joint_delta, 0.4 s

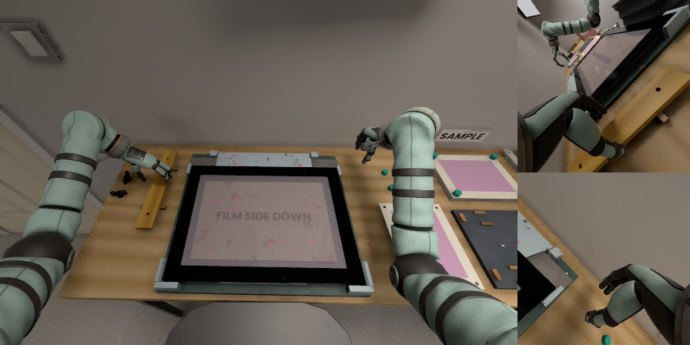R joints 31 13 12 98 45 -108 33, 553 -300 196, 0 0 -100, 100 -1 0, 41, tips 12 12 105, 18 67 105, 3 66 106. L joints 36 32 1 71 115 -129 -35, 493 302 150, 0 0 -100, 1 100 0, 56, tips 13 -5 105, 18 -74 106, 3 -74 105. Torso joints 304. Base. Head 0 48. Camera 106 1 676, 62 0 -79, 0 -100 0

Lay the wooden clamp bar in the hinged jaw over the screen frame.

R500500500500500500500501t500500500i500500500m500499500 L493479509469453527446494t500495500i500502500m500502500 B500500500 E500500
